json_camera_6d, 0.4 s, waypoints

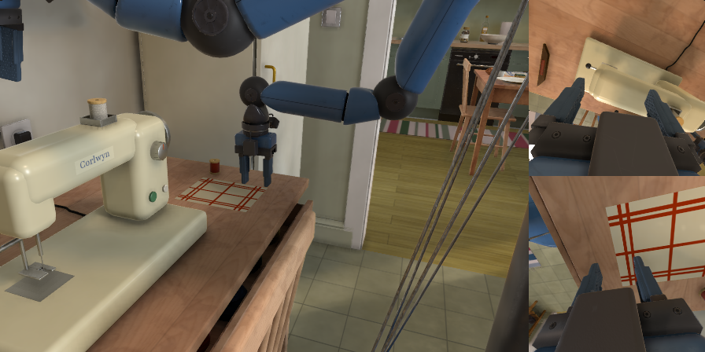R -21 9 1084, 1 93 36, -94 -12 32, 50. L -383 -135 576, -20 90 39, 14 -37 92, 94. Camera 470, 3 -93 -37
{"right": {"position": [-0.021, 0.009, 1.084], "rotation": [-0.341, 0.336, -0.878, -0.940, -0.117, 0.320], "gripper": 0.050}, "left": {"position": [-0.383, -0.135, 0.576], "rotation": [-0.969, -0.241, 0.051, 0.140, -0.369, 0.919], "gripper": 0.094}}

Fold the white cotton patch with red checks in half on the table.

{"right": {"position": [-0.028, 0.049, 1.102], "rotation": [-0.341, 0.339, -0.877, -0.940, -0.102, 0.326], "gripper": 0.037}, "left": {"position": [-0.384, -0.135, 0.576], "rotation": [-0.969, -0.241, 0.051, 0.140, -0.369, 0.919], "gripper": 0.094}}
